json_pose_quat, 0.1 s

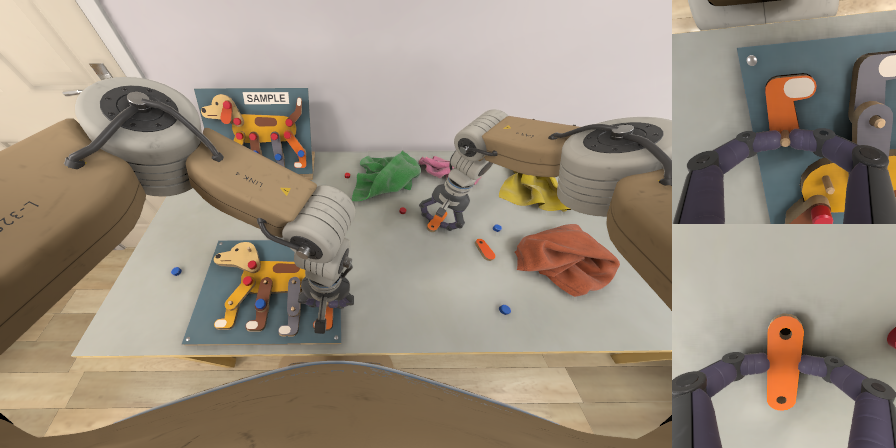R 509 -305 0, 0 0 -100, 64 77 0, 22, tips 0 -20 129, 0 19 130. L 254 20 22, -3 0 -100, 4 100 0, 4, tips 0 12 130, 0 -9 130. Base. Head 0 53. Camera 98 -1 553, 59 0 -81, 0 -100 0
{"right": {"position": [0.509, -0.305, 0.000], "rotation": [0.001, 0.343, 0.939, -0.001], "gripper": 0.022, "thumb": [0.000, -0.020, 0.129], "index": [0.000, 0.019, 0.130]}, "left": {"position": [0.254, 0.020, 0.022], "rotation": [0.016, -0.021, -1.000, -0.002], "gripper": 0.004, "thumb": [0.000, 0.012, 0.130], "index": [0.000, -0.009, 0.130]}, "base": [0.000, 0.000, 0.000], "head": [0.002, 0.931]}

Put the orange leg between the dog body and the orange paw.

{"right": {"position": [0.505, -0.300, 0.010], "rotation": [0.000, 0.326, 0.945, 0.000], "gripper": 0.008, "thumb": [0.000, -0.011, 0.125], "index": [0.000, 0.004, 0.123]}, "left": {"position": [0.254, 0.020, 0.021], "gripper": 0.012, "thumb": [0.000, 0.017, 0.130], "index": [0.000, -0.014, 0.130]}, "head": [0.004, 0.931]}
